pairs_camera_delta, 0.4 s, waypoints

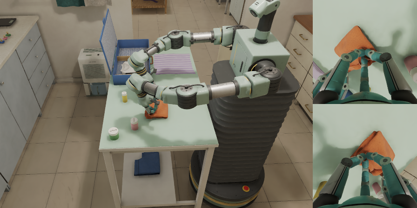R -26 -55 1501, 36 79 51, 23 45 -86, 3, tips 0 -5 148, 9 7 148, -10 8 148. L -19 33 1402, 35 58 74, -15 81 -57, 1, tips 0 8 147, 5 -3 147, -10 -7 148. Base. Camera 1855, -1 -75 -66

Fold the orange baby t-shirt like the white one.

R: position x=+22 y=+0 z=+3 rotation rx=+0.0 ry=+0.1 rz=-0.1 grip=-3 thumb thumb_x=+0 thumb_y=+12 thumb_z=-6 index index_x=-13 index_y=-8 index_z=-8 middle middle_x=+13 middle_y=-9 middle_z=-7 | L: position x=+26 y=+1 z=+1 rotation rx=-0.1 ry=-0.4 rz=+0.4 grip=-1 thumb thumb_x=+0 thumb_y=-10 thumb_z=-5 index index_x=-11 index_y=+7 index_z=-8 middle middle_x=+13 middle_y=+9 middle_z=-8 | base forward=+0 left=+0 turn_left=+0.0
